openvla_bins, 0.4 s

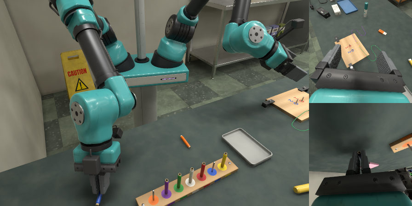R -128 197 497, 3 97 24, 99 0 -11, 8. L 452 -120 672, 88 43 20, -17 68 -71, 94. Camera 485, -1 -82 -58

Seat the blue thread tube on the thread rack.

140 108 118 148 183 118 1 128 128 128 128 128 128 255
